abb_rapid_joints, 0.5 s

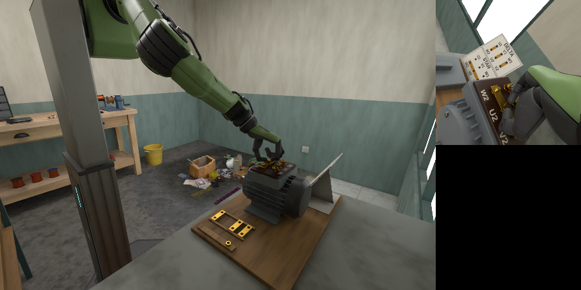R joints -33 55 97 -54 85, 298 -548 191, -4 -16 -99, 62 -78 11, 3, tips 18 34 107, 18 59 109, 7 44 74, -10 40 66. Torso joints 944. Base. Camera -271 -861 469, 68 66 -32, 70 -72 -1
MoveAbsJ [-32.9,54.9,97.0,-54.3,85.0], vmax, fine, tool0;
g_MoveTo 2.9;
Set_thumb [17.9,33.6,107.3];
Set_index [18.3,59.0,108.6];
Set_middle [6.7,43.9,73.6];
Set_ring [-9.8,39.9,65.9];
Set_torso [943.6];
Set_base [0.0,0.0,0.0];

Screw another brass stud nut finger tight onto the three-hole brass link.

MoveAbsJ [-36.4,57.9,96.1,-44.4,75.8], vmax, fine, tool0;
g_MoveTo 0.0;
Set_thumb [18.5,37.4,103.9];
Set_index [19.1,53.8,104.6];
Set_middle [6.7,44.0,69.3];
Set_ring [-9.8,40.5,61.0];
